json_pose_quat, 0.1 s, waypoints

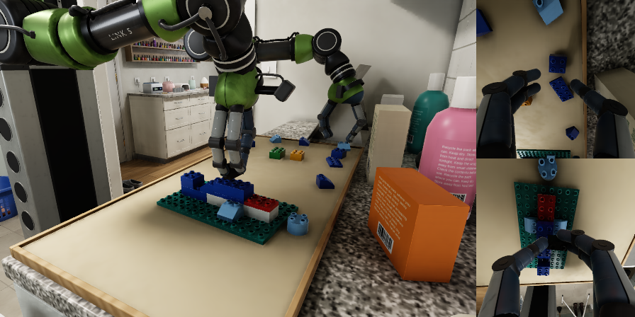R 587 -105 109, 1 -5 -100, 10 -99 5, 19, tips 0 -19 145, 12 11 144, -12 23 147. L 670 322 80, -4 1 -100, 97 -25 -5, 43, tips 0 30 145, 12 -30 147, -12 -30 146. Base. Camera 794 -476 251, -46 84 -30, 88 48 0
{"right": {"position": [0.587, -0.105, 0.109], "rotation": [0.024, 0.999, 0.049, 0.003], "gripper": 0.019, "thumb": [0.000, -0.019, 0.145], "index": [0.012, 0.011, 0.144], "middle": [-0.012, 0.023, 0.147]}, "left": {"position": [0.670, 0.322, 0.080], "rotation": [0.017, -0.791, -0.612, 0.015], "gripper": 0.043, "thumb": [0.000, 0.030, 0.145], "index": [0.012, -0.030, 0.147], "middle": [-0.012, -0.030, 0.146]}, "base": [0.000, 0.000, 0.000]}

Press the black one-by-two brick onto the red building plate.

{"right": {"position": [0.618, -0.083, 0.087], "rotation": [0.023, 0.995, 0.096, 0.003], "gripper": 0.004, "thumb": [0.000, -0.013, 0.143], "index": [0.012, 0.013, 0.144], "middle": [-0.012, 0.007, 0.142]}, "left": {"position": [0.673, 0.336, 0.073], "rotation": [0.020, -0.780, -0.625, 0.013], "middle": [-0.012, -0.029, 0.146]}}
